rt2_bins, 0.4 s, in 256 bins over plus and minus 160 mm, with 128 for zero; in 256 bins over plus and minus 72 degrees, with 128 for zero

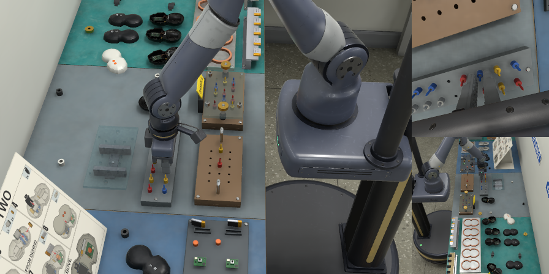R 445 161 849, 0 1 -100, 2 100 1, 13. Base. Camera 313 1020 1902, 3 -67 -74, -100 -5 0

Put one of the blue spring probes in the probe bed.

0 128 128 127 128 127 128 255 128 128 128
